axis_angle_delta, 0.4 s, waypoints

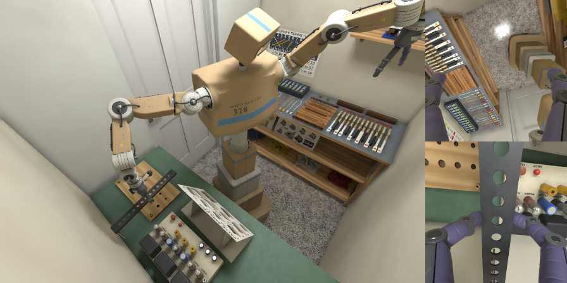R 142 -639 312, 0 0 -100, 92 40 0, 33, tips 0 -24 145, 0 26 146. L 388 435 769, 0 0 -100, 0 -100 0, 126, tips 0 75 146, 0 -74 147. Base. Camera 742 -508 1227, -61 26 -74, 47 88 -7

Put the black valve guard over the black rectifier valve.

right position: 6.9 1.7 0.4; rotation: 0.01 0.00 1.00 26.6; gripper: 1.8; thumb: 0.0 2.5 -1.0; index: 0.0 -3.7 -1.7
left position: 0.0 0.0 0.0
base: 0.0 0.0 0.0
